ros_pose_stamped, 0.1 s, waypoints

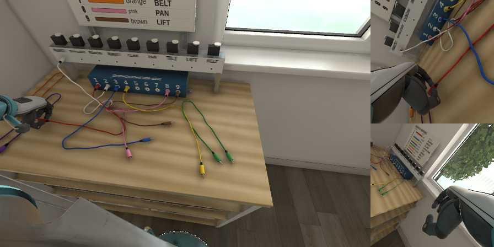R 433 -303 255, 16 23 -96, 76 59 27, 10, tips 17 29 106, 18 65 107, 6 44 74. L 308 611 21, -8 27 -96, -96 -28 0, 0, tips 18 -35 106, 19 -57 108, 6 -43 69. Base. Camera 182 28 450, 56 23 -79, 38 -92 0
right_pose: {position: {x: 0.4327, y: -0.3028, z: 0.2553}, orientation: {x: 0.428, y: 0.893, z: 0.140, w: 0.022}}
right_gripper: {position: 0.0103}
right_thumb: {thumb_x: 0.0172, thumb_y: 0.0290, thumb_z: 0.1060}
right_index: {index_x: 0.0180, index_y: 0.0648, index_z: 0.1074}
right_middle: {middle_x: 0.0062, middle_y: 0.0437, middle_z: 0.0737}
left_pose: {position: {x: 0.3080, y: 0.6109, z: 0.0211}, orientation: {x: -0.793, y: 0.592, z: 0.114, w: 0.086}}
left_gripper: {position: 0.0001}
left_thumb: {thumb_x: 0.0181, thumb_y: -0.0349, thumb_z: 0.1059}
left_index: {index_x: 0.0193, index_y: -0.0567, index_z: 0.1078}
left_middle: {middle_x: 0.0064, middle_y: -0.0433, middle_z: 0.0692}
base: {forward: 0.0000, left: 0.0000, turn_left: 0.000}

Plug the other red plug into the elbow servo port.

right_pose: {position: {x: 0.4328, y: -0.3019, z: 0.2547}, orientation: {x: 0.425, y: 0.895, z: 0.138, w: 0.025}}
right_gripper: {position: 0.0115}
right_thumb: {thumb_x: 0.0172, thumb_y: 0.0289, thumb_z: 0.1060}
right_index: {index_x: 0.0180, index_y: 0.0648, index_z: 0.1073}
right_middle: {middle_x: 0.0062, middle_y: 0.0439, middle_z: 0.0733}
left_pose: {position: {x: 0.3080, y: 0.6108, z: 0.0380}, orientation: {x: -0.793, y: 0.592, z: 0.114, w: 0.085}}
left_gripper: {position: 0.0002}
left_thumb: {thumb_x: 0.0186, thumb_y: -0.0403, thumb_z: 0.1032}
left_index: {index_x: 0.0197, index_y: -0.0502, index_z: 0.1050}
left_middle: {middle_x: 0.0063, middle_y: -0.0432, middle_z: 0.0663}
base: {forward: 0.0000, left: 0.0001, turn_left: 0.000}
